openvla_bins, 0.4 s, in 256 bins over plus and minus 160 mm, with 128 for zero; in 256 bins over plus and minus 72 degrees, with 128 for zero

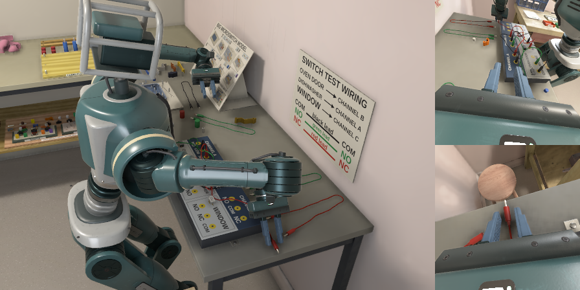R 165 277 1209, 16 98 -8, -96 14 -26, 27. L -32 -197 1611, 16 82 -55, -98 8 -17, 27. Base. Camera 1750, 3 -82 -57

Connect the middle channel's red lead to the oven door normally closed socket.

128 131 130 128 128 128 63 128 128 128 128 128 128 62 128 128 128
